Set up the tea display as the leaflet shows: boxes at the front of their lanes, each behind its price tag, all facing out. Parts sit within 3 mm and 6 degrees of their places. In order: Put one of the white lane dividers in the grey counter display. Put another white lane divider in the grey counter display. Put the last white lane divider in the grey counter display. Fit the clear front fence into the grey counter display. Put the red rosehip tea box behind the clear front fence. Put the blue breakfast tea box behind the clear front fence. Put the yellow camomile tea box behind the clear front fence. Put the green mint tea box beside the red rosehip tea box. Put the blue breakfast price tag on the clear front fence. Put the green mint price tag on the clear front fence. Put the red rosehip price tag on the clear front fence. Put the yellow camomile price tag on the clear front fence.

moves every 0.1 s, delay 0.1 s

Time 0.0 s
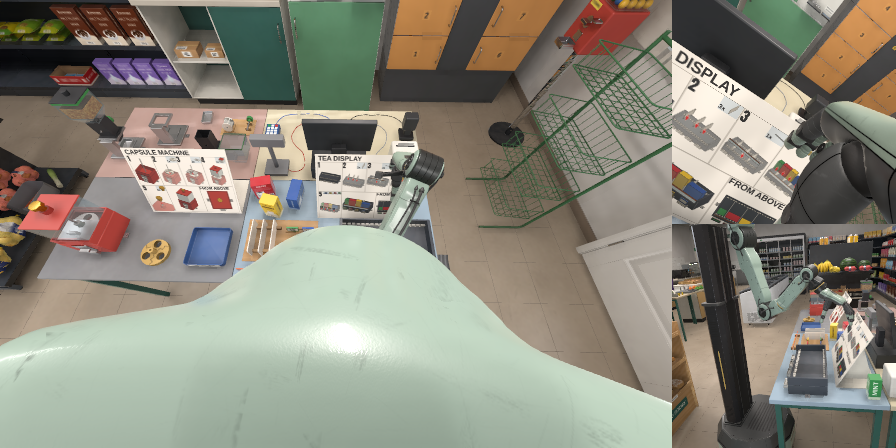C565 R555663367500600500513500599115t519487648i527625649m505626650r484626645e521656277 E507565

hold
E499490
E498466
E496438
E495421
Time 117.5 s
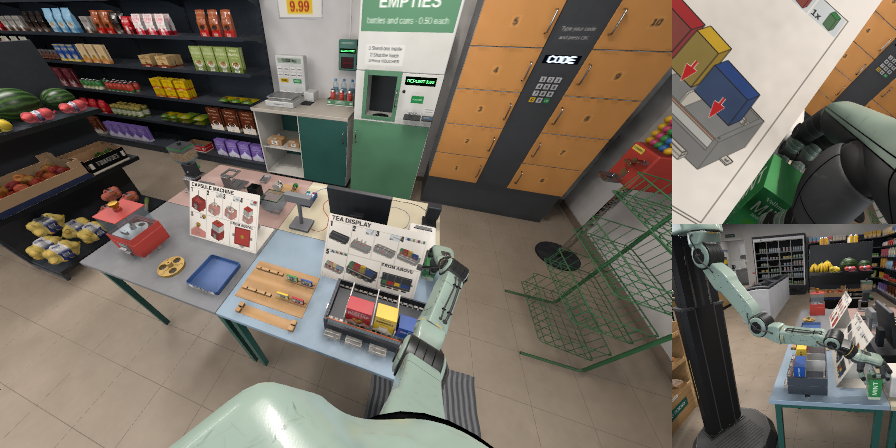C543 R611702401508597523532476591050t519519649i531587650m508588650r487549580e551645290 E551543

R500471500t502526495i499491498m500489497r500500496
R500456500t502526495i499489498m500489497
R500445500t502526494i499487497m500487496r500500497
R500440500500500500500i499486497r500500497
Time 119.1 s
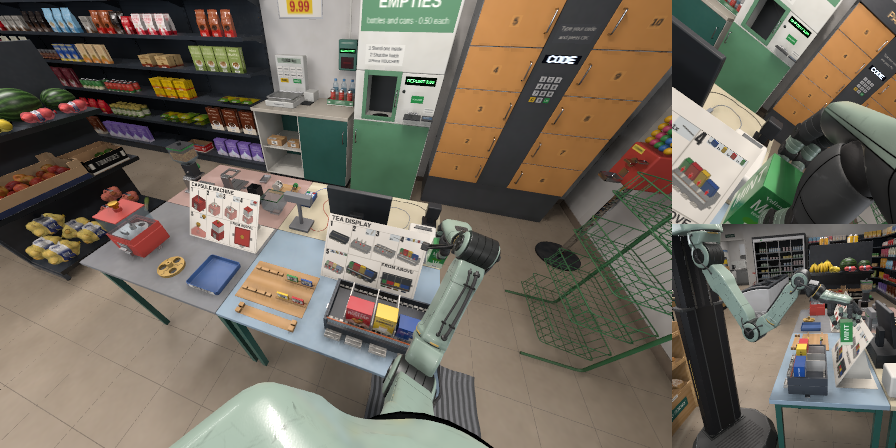C543 R590642372509597524533474591045t520523648i531586650m509587649r487551567e545653281 E551543

R458501454
R455501457
R451501464
R447501473
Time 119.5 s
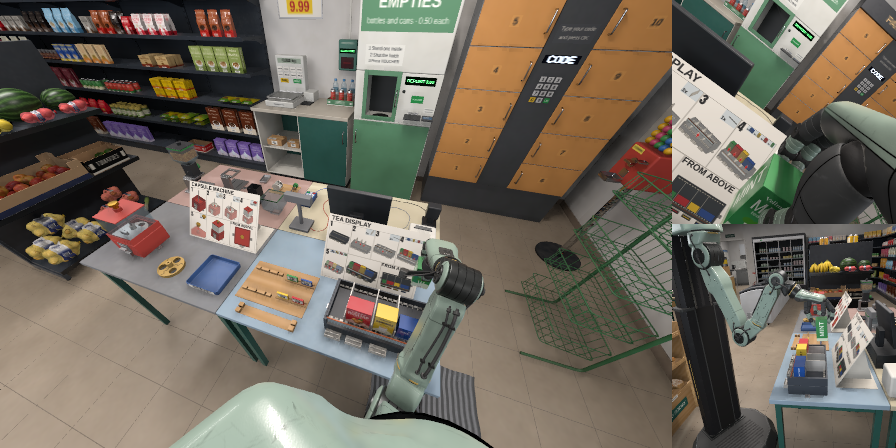C543 R571642353509597524533474591045t520523648i531586650m509587649r487551567e533662268 E551543

R445501487
R445500500499499501500
R447500510
R449501515
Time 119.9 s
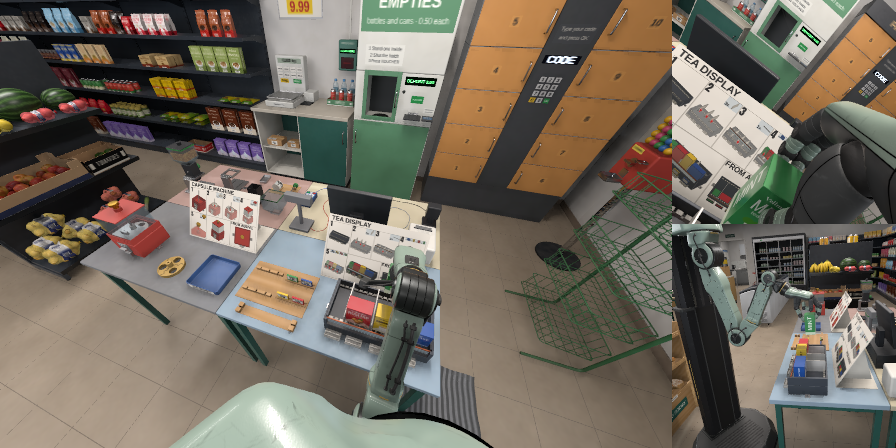C543 R548642349509597524532475591045t520523648i531586650m509587649r487551567e522665261 E551543

R450500516
R449500512
R448501507500499501500
R448505499
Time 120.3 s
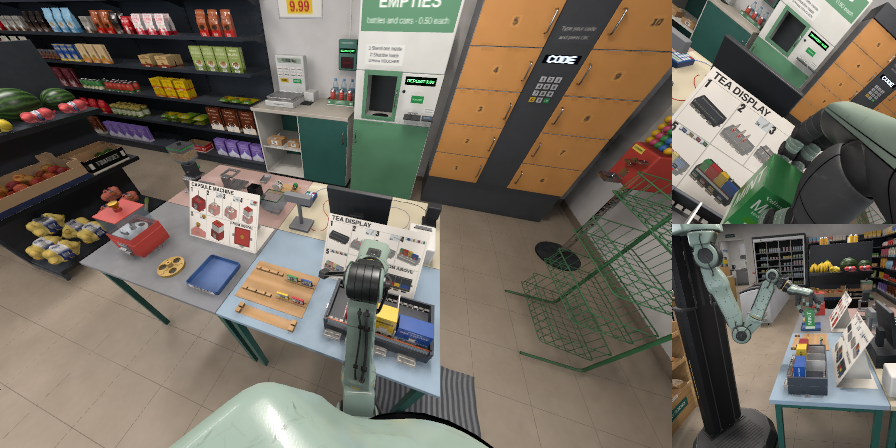C543 R525642355509597523532475591045t520523648i531586650m509587649r487551567e515665263 E551543

R452511493
R467525492500499500500
R483537495
R494536497
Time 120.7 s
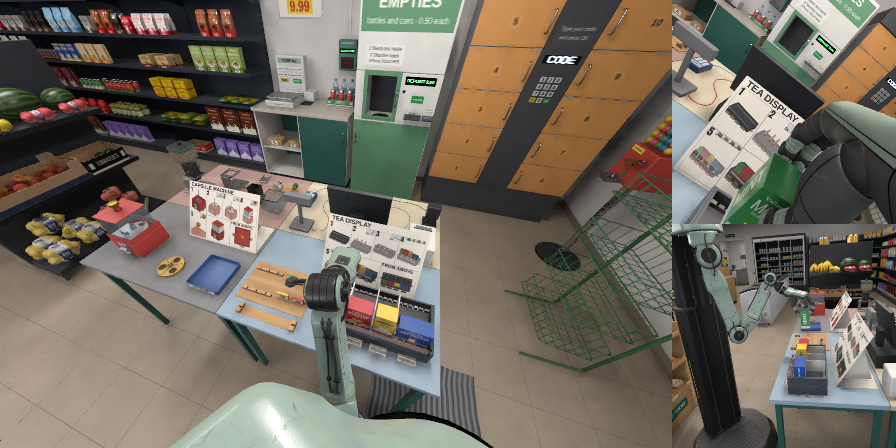C543 R508650353509597523531475592045t520523648i531586650m509587649r487551567e509666257 E551543

R499526499
R500514500
hold
hold
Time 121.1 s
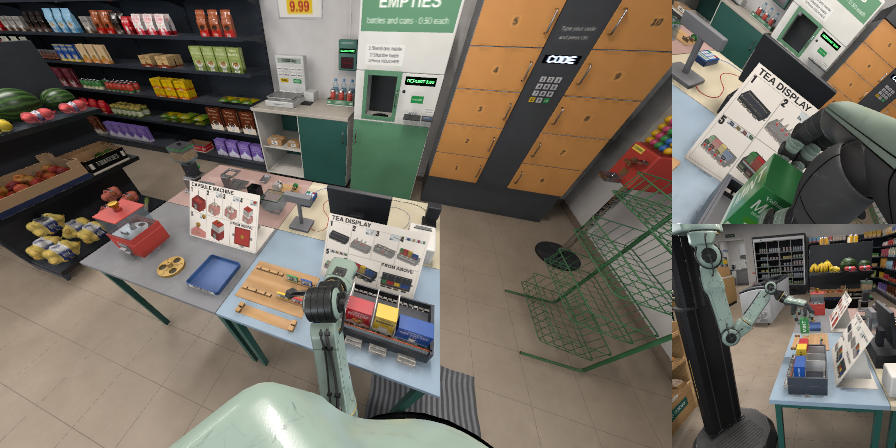C543 R507660352508597523531475592045t520523648i531586650m509587649r487551567e511668247 E551543

hold
R500506499499500501500
R500513499498500501500
R500521500
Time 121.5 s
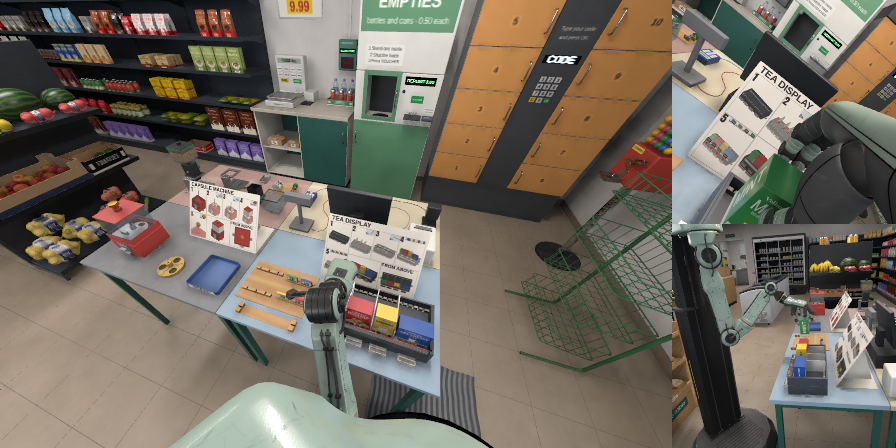C543 R507662352508597522531476592045t520523648i531586650m509587649r487551567e511668246 E551543

R500526500
R500529499
R501529499500500501500
R501530499
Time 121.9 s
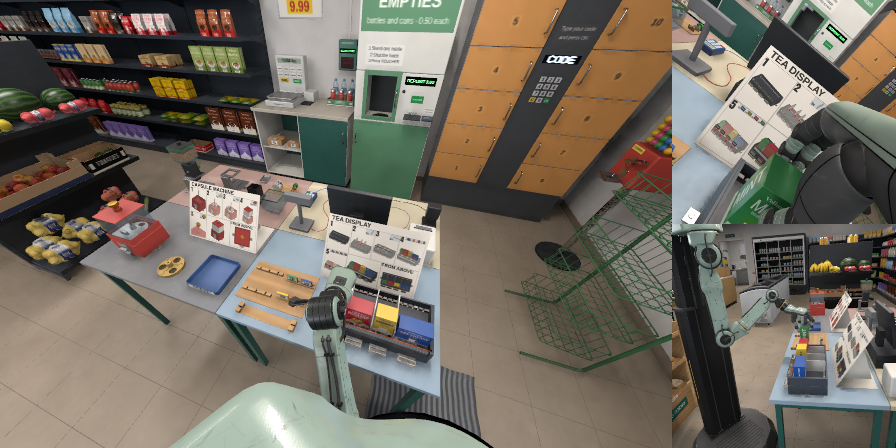C543 R507673352507597521532478592045t520523648i531586650m509587649r487551567e513668239 E551543

R501530499
R500527499
R499522498
R499514498
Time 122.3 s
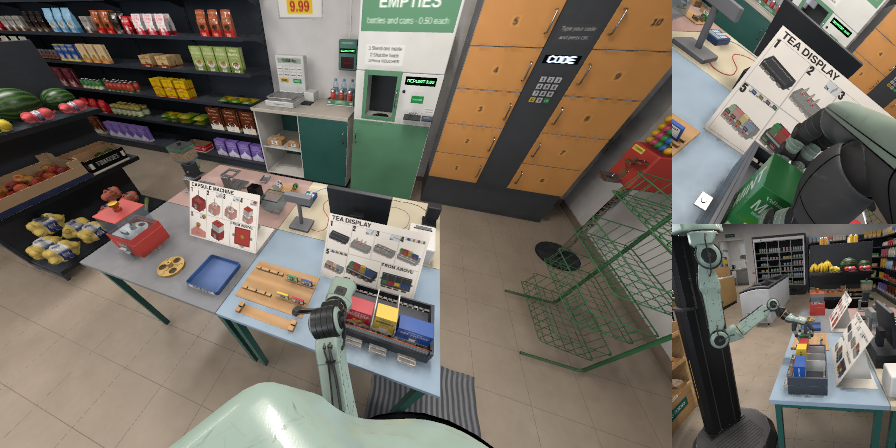C543 R507686352507598521532478592045t520523648i531586650m509587649r487551567e514668232 E551543

R499509498
R500505499
R500503499
R500502500
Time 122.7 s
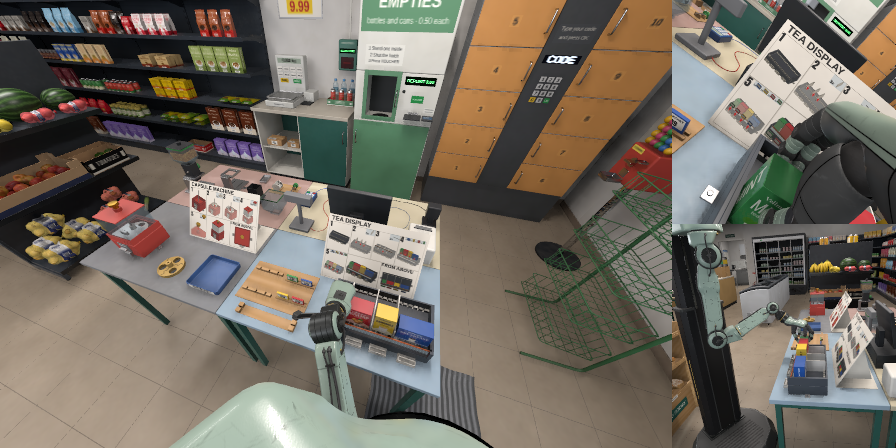C543 R507689351507597521532478592045t520523648i531586650m509587649r487551567e515668230 E551543

R500501500
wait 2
R500499500t501513498i499494499m499494499
Rt500499500i500499500m500499500
R500499500i500501500m500501500
hold
Rt500501500i500501500m500501500
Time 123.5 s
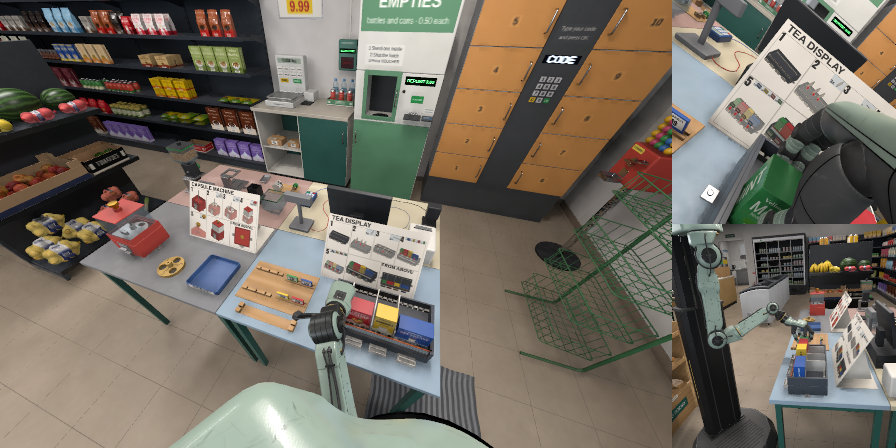C543 R507690351507597521532478592048t520520649i531587650m508587649r487551567e515668230 E551543

Rt500500499i500501500m500501500
R500499500t500496500i500505500m500505500r500500501
R500494500t500493500i500511500m500510500r500498506
R500487500t500492500m500510500r500497508
R500480500t500496500m500506500r500497508
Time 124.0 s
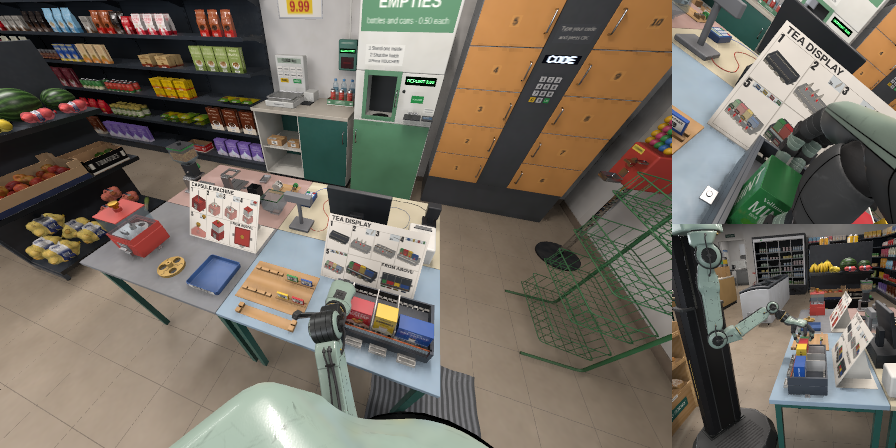C543 R507688351507597521532478592061t520515649i531596650m508595650r487549571e515668230 E551543

R500476500r500500506
R500479500r500501504
R500484500r500501503
R500491500
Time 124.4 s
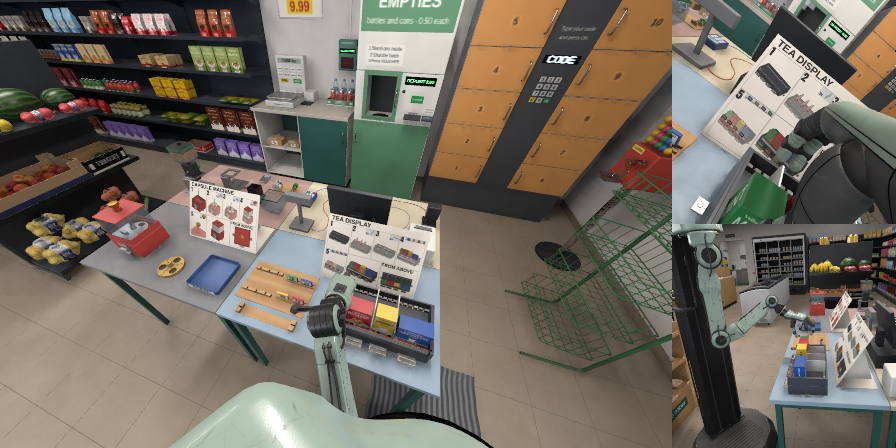C543 R507679351507597522532477592068t520513648i531599650m508599649r487549578e514668234 E551543

hold
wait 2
Ri499501500m500499500
Rt500494501i497508501m499488497
Rt500485501i494517501m498465477
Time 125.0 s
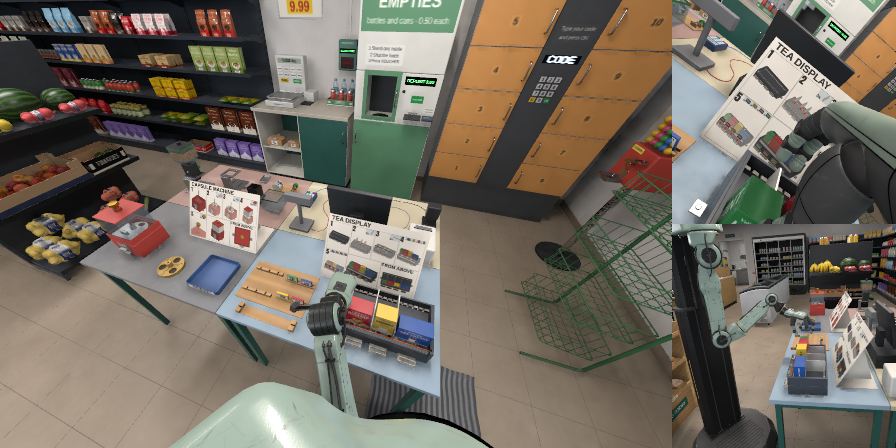C543 R507677351507597521532478592068t520512648i530600650m508598649r487549579e514668235 E551543

Rt500478499i493521499m499458455
Rt500481498i493517497m500468451
Ri494509497
Rt500495499
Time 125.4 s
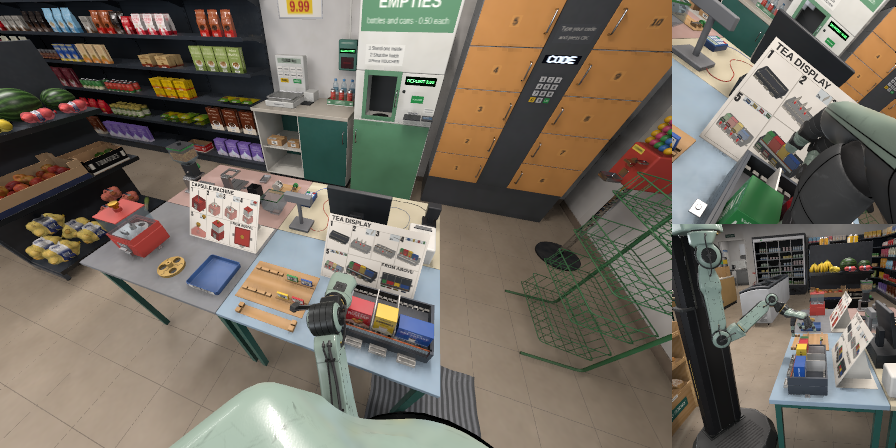C543 R507677351507597521532478592079t519490648i522623649m507553601r487549579e514668235 E551543

Ri498501500m501499493
Rm501501494
R501500500 B497500501
B487500501
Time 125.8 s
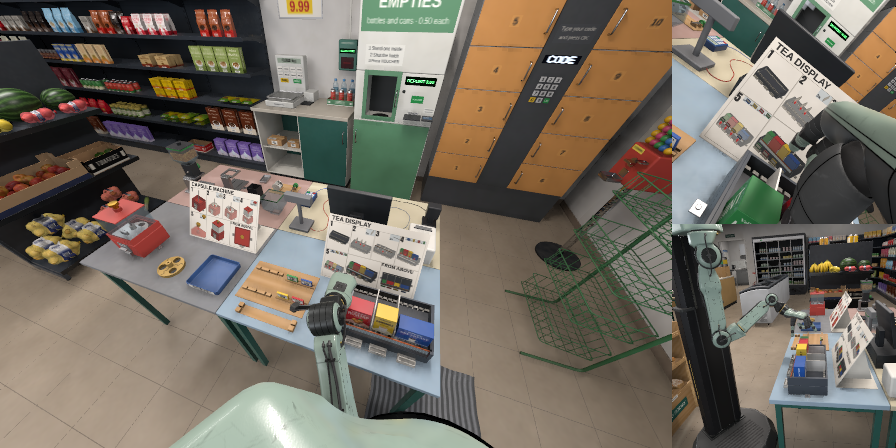C543 R507677351507597521532478592083t519487647i519625648m508552590r487549579e514668235 E551543

B474500500
B462500500
B453500500
B449500500
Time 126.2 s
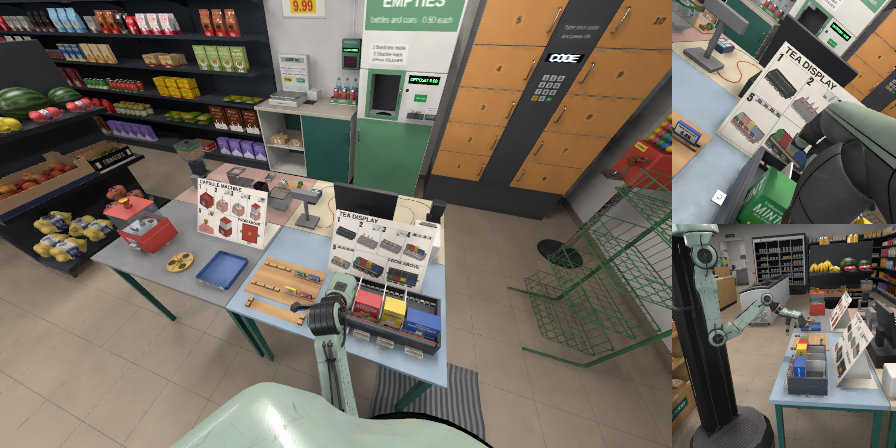C543 R507677351506598521532478592083t519487647i519625648m508553589r487549580e515668236 E551543

B449500499
B453500499
B461500500
B472500500
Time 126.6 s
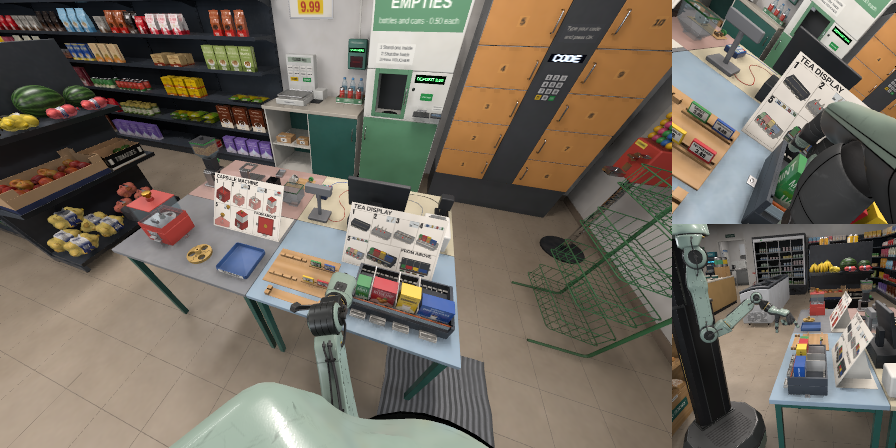C543 R507677351507597521532477592083t519487647i519625648m508553589r487549580e516668237 E551543

B485500500
hold
hold
hold
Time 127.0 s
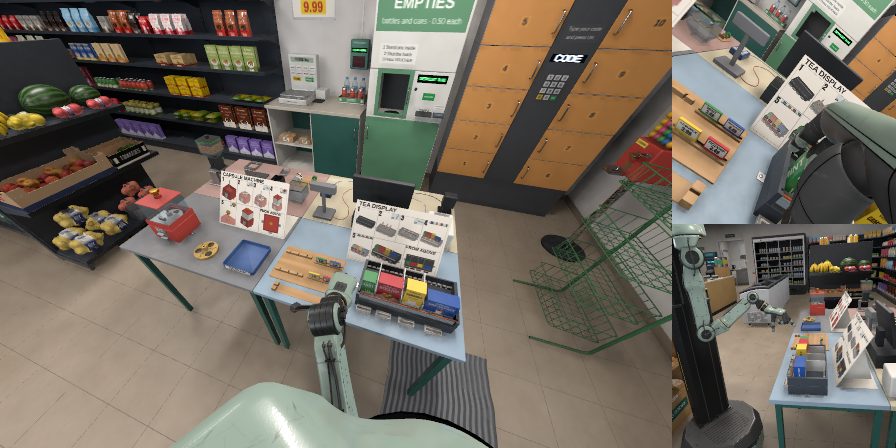C543 R507677351507597521532477592083t519487647i519625648m508553589r487549580e514668235 E551543

hold
R499500500500499500500t500503501
R500503506500496499500t500509501i500497501
R500506515499491497500t500512501i500493501
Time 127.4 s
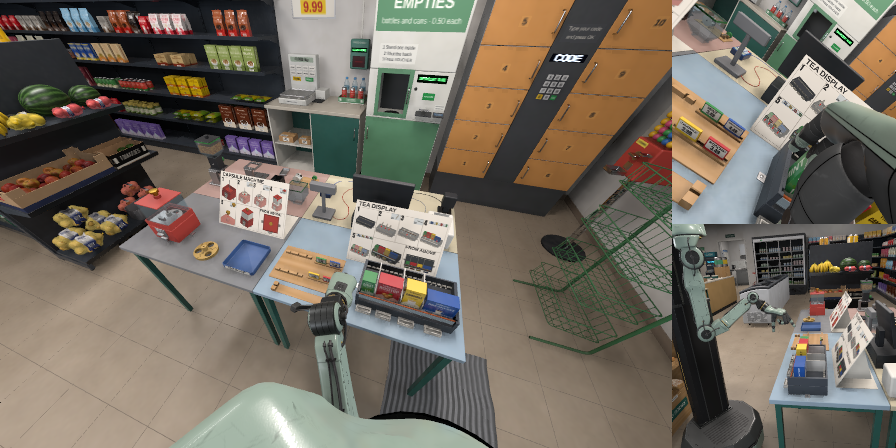C543 R507677352507597521530478593082t519488648i519625648m508553589r487549580e514668235 E551543

R498511526499482495500t500512500i500490501
R497514535500476494500t500511500i500490500
R498517538500473493500t500511500i500490500
R498517539501472493500t500511500i500490500
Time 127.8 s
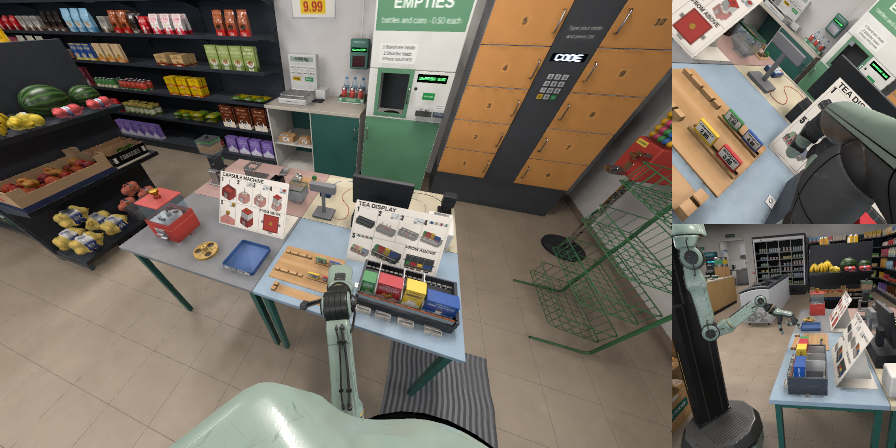C543 R506683364508597522501478598060t520504649i519613650m508553589r487549580e513668242 E551543

R498517539502472493500t500511500i500489500
R498516539503473493500t500505500i500489500
R498516538504473494500t500503500i500494500
R498516537504473494500t500503500i500494500
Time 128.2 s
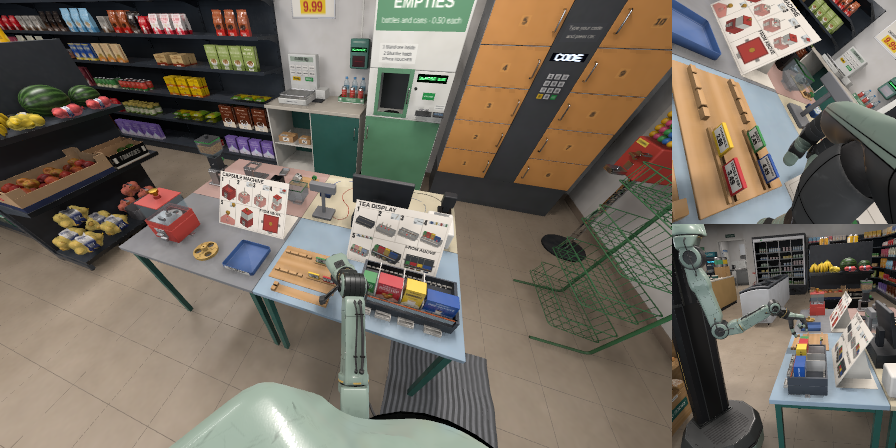C543 R505690381509596527459479588043t520514649i520599650m508553589r487549580e514667256 E551543

R499516537504474495500t500501500i500497500
R499516536505474495500t500509499i501489499m500500498r500500498
R499515534505475496500t500501500i500499500m499500500r500499500
R499514530505478497500t500507500i500493500r500500499
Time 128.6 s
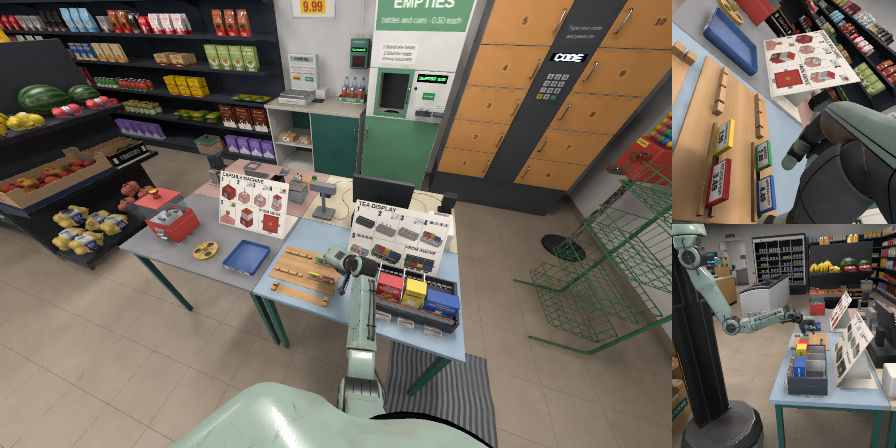C543 R504697397504593536426479564034t520519648i520591649m508553588r487549579e517661274 E551543

R499512527505480497500t500498501i500504501r500500501
R499511524504482497500t500498500i500503500m500500501
R499508520503486498500
R499506514502490499500
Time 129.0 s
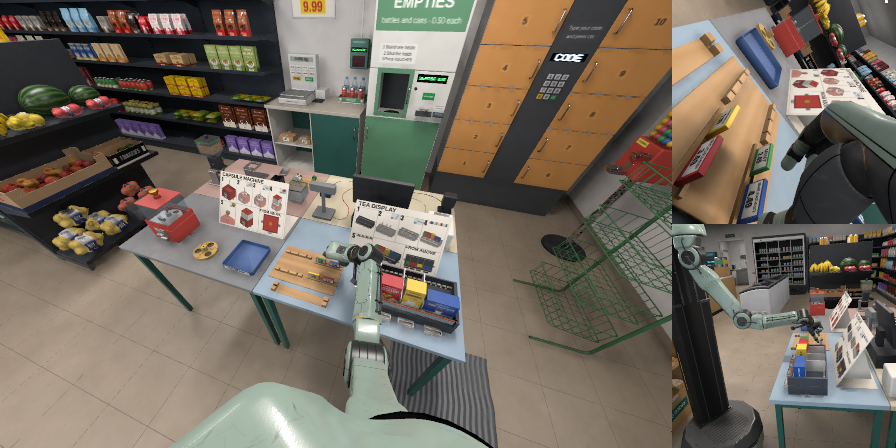C543 R504703409497591542410480538035t520519649i520594650m507553589r487548579e521653291 E551543

R500503507501495500500
R500500502501498500500
hold
hold
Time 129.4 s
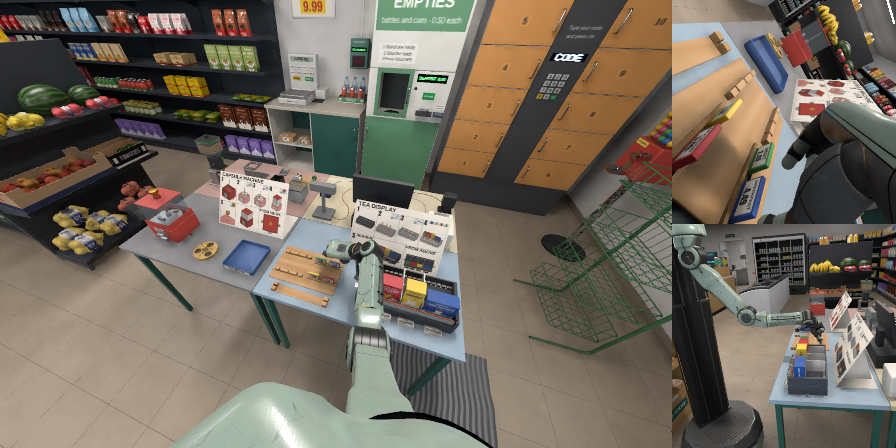C543 R504704412495590543407479531037t520518648i520595650m508553590r487548579e523648298 E551543

R500508500
R500517500
R500519500
R500515500
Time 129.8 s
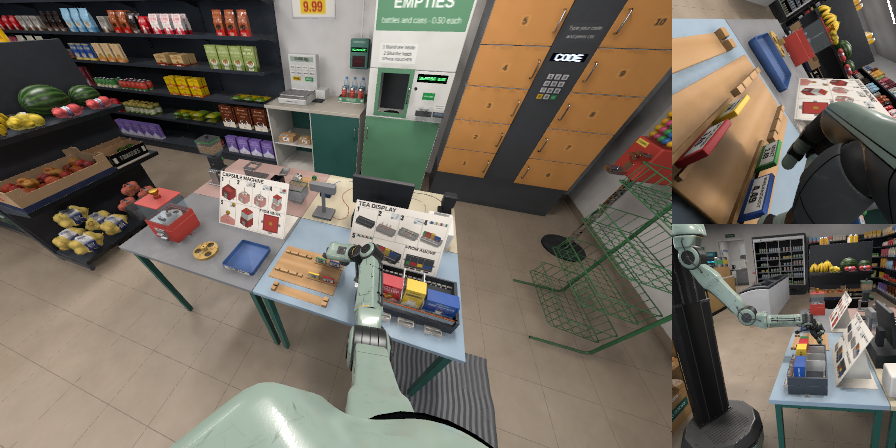C543 R504708412495590543407479531037t520518648i520595650m508553590r487548579e523648298 E551543

R500511499
R500508499
hold
R500501500
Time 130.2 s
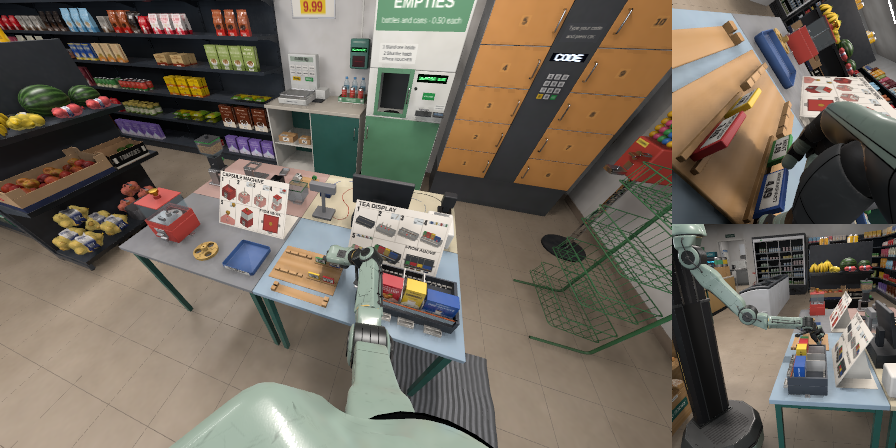C543 R504713412495590543407479531037t520518648i520595650m508553590r487548579e523647299 E551543

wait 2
R500500500t500502500i500499500
R500501500t500506500i500496500
hold
Ri500496500
